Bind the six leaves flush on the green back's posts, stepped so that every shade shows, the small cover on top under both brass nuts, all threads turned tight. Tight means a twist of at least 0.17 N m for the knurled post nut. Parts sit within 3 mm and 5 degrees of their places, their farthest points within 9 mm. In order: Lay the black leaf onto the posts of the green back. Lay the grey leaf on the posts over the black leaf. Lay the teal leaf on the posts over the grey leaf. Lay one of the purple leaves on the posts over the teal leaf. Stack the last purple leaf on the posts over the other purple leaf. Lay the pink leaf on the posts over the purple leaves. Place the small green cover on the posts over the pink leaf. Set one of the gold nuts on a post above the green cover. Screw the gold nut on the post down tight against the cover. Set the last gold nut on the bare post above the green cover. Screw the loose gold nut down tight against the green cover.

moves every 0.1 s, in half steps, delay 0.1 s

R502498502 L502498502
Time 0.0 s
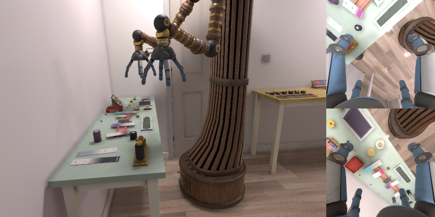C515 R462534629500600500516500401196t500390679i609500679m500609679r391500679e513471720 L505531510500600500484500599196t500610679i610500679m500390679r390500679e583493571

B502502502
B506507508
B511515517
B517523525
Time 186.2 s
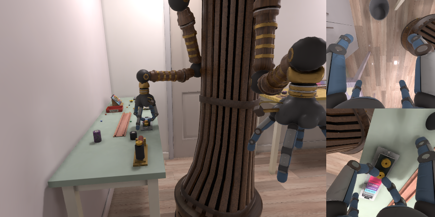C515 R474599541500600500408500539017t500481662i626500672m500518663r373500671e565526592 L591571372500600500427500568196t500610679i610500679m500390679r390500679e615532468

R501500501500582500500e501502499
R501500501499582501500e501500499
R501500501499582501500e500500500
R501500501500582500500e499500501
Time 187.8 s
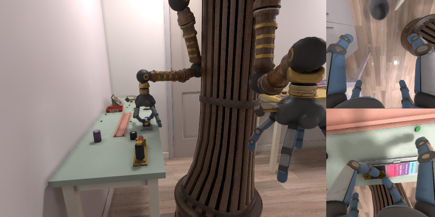C515 R475599541500600501567500574017t500482662i626500672m500519663r373500671e565526593 L591571372500600500427500568196t500610679i610500679m500390679r390500679e615532468

R501498501500418500500t500499500m500501500e477498537
R500500503500404500500t500498500
R500500503499398499500t500497500m500502499
R500500503500396500500e464494544
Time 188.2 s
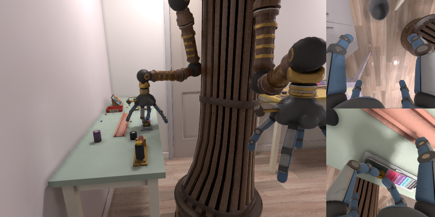C515 R475599541500600500503500600020t500480662i626500672m500520663r373500671e560525601 L591571372500600500427500568196t500610679i610500679m500390679r390500679e615532468

R501500501500396500500t500498500i506500496m500502500r494500496
R501500501500398500500i513500492r488500492
R500500503500398500500i514500490r486500490e459490546
R500500503500398500500t500499501i512500491r488500491
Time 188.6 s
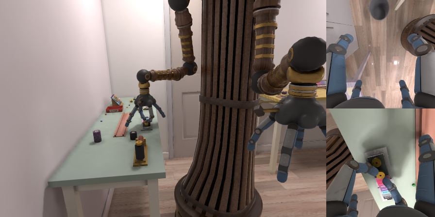C515 R475599541500600500430500571024t500478662i639500664m500522663r363500665e551523611 L591571372500600500427500568196t500610679i610500679m500390679r390500679e615532468

R500498503500398500500i505500496r492500494e450486546
R501498501499398499500r495500496
R500500500499398499500i504500496e440482548
R501500501500400500500
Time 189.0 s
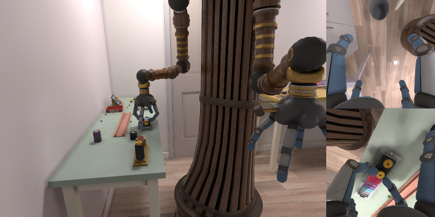C515 R475599541500600500400500499024t500478663i643500660m500522663r356500659e539520622 L591571372500600500427500568196t500610679i610500679m500390679r390500679e615532468

R501498501500400500500r498500498e429474548
R501498501499398501500
R501500501499398499500e415464545
R501500501499398499500
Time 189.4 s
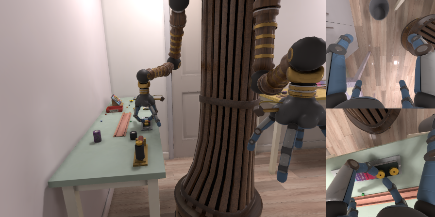C515 R475599541500600500424500435025t500478663i645500658m500522663r356500660e527515630 L591571372500600500427500568196t500610679i610500679m500390679r390500679e615532468

R501500501500398500500e402456535
R501498501500398500500
R500498500500398500500e391446521
R501498501497400500500
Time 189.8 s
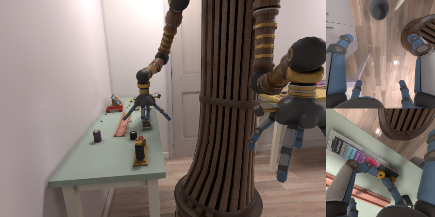C515 R474599541500600501504501400025t500478663i645500658m500522663r356500660e498502638 L591571372500600500427500568196t500610679i610500679m500390679r390500679e615532468

R501500501499400499500e385438504
R503498500500398500500
R503498500500398500500
R503498503499398499500e386426467
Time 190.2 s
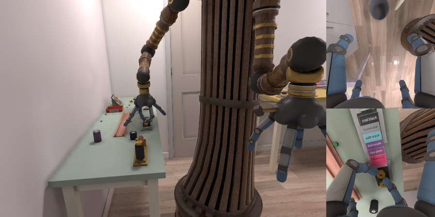C515 R475599541500600501574501433025t500478663i645500658m500522663r356500660e473488636 L591571372500600500427500568196t500610679i610500679m500390679r390500679e615533468

R501498501499398499500
R501498501500400500500
R501498501500404500500e441460463
R503498500499406499500e483488489
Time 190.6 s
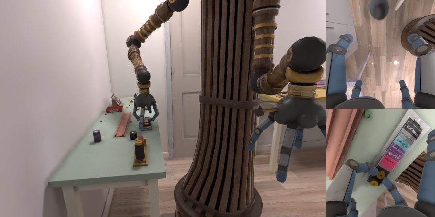C515 R474599541500600500600500505025t500478663i645500658m500522663r356500660e452474627 L590571372500600500427500568196t500610679i610500679m500390679r390500679e615532468

R504498501499408499500e499498499
R503498503500408500500e501502499
R501500501500406500500e503504500
R501500499500406500500e503504500
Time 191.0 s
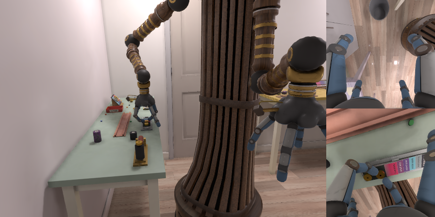C515 R474599541500600500571500570025t500478663i645500658m500522663r356500660e452474627 L591571372500600500427500568196t500610679i610500679m500390679r390500679e615532468

R501498499500414500500e501502499
R503500500500424500500e500502500
R501500501499444501500e500502500
R501500501499474501500
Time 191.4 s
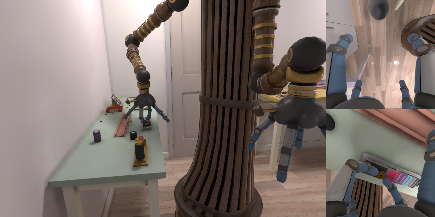C515 R474599541500600500522500598025t500478663i645500658m500522663r356500660e452474627 L591571372500600500427500568196t500610679i610500679m500390679r390500679e615533468

hold
hold
R503498500500530500500t500502500m500498500
R503498500500560500500t500505500m500495500
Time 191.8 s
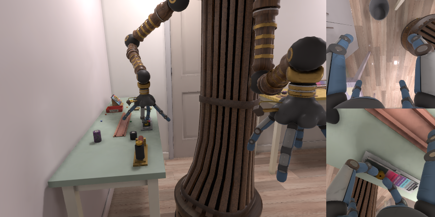C515 R474599541500600500522500598024t500478663i645500658m500522663r356500660e452474627 L591571372500600500427500568196t500610679i610500679m500390679r390500679e615533468

R504498501500582500500t500505500e590562546
R503498500500596500500t500500499m500499499r498500498
R503500500501602501500t500501498i497500503m500497497r500500499
R503500500501602501500i493500506r503500503
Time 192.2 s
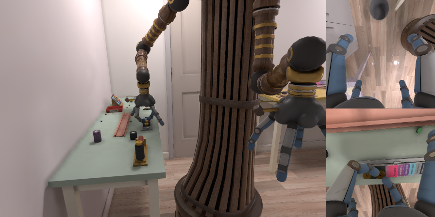C515 R475599541500600500584500555019t500481662i645500658m500519662r358500661e477490638 L591571372500600500427500568196t500610679i610500679m500390679r390500679e615533468

R501500499501602501500t500503499i492500506r504500503
R501500499501602501500i492500506r503500503
R501500499501602501500t500502499i492500506m498496498r503500503
R501500499500602500500i493500505r506500504
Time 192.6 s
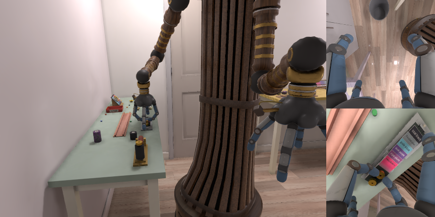C515 R474599541500600500598500478019t500482662i635500666m502520663r362500665e502504638 L591571372500600500427500568196t500610679i610500679m500390679r390500679e615532468

R503500500500602500500i492500505r504500503
R503502500501602501500i494500504r501500501
R501502499501602501500
R500500500500602500500
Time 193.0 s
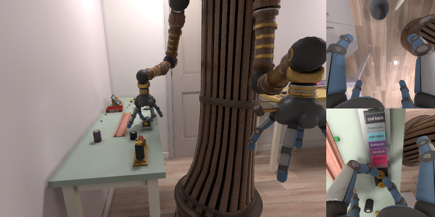C515 R475599541500600500552500415019t500481662i628500671m501519663r367500669e525514631 L591571372500600500427500568196t500610679i610500679m500390679r390500679e615532468

R500500500500602500500
R501502501503602500500
R501502501501602499500
R501500501500602500500
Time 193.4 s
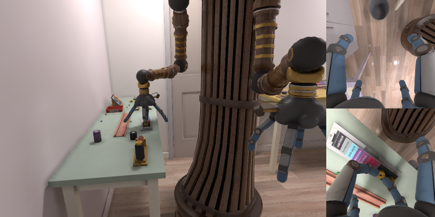C515 R474599541501600500475500403018t500481662i627500671m501519662r366500668e542521619 L591571372500600500427500568196t500610679i610500679m500390679r390500679e615532468

R503500500500602500500e548514455
R503500500500602500500i499500500m498497498
R501500501500602500500
R501500501500602500500
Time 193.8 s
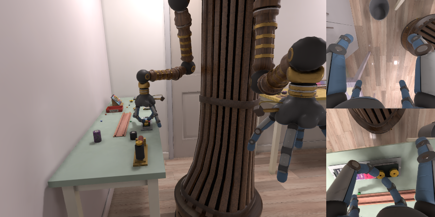C515 R474599541500600499413500450017t500482662i626500672m500518662r366500668e553524609 L591571372500600500427500568196t500610679i610500679m500390679r390500679e615532468

R501500501500602500500
R501500501500602500500
R501500501500602500500e524508459
R501500501500600500500
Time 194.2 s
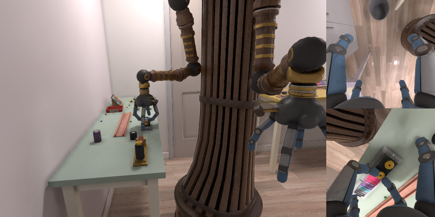C515 R474599541500600500402500518017t500482662i626500672m499518662r366500668e560525601 L591571372500600500427500568196t500610679i610500679m500390679r390500679e615532468

R501500501500592500500
R501500501500586500500
R501500501500582500500e507500484
R501500501500580500500e497500500
